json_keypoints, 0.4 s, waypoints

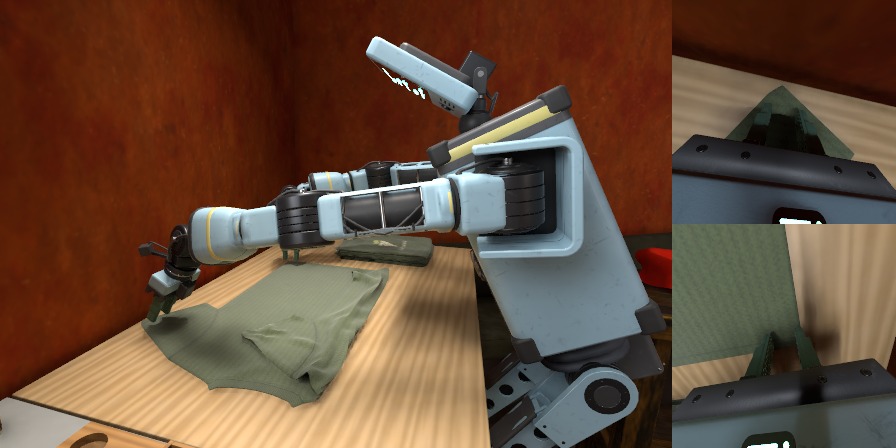R 670 -254 32, 0 1 -100, 100 0 0, 31. L 785 240 30, 50 0 -86, 0 -100 -1, 34. Base. Camera 145 919 427, 29 -93 -21, -95 -30 1
{"right": {"points": [670.8, -255.5, 151.8, 644.9, -254.3, 31.9, 695.8, -254.2, 31.7]}, "left": {"points": [724.2, 239.4, 133.8, 784.7, 212.9, 30.0, 784.9, 266.5, 30.4]}, "base": [0.0, 0.0, 0.000]}

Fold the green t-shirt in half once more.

{"right": {"points": [669.9, -257.8, 140.0, 644.1, -256.6, 20.1, 695.0, -256.6, 19.9]}, "left": {"points": [725.7, 240.7, 121.5, 786.2, 214.2, 17.7, 786.4, 267.8, 18.0]}}
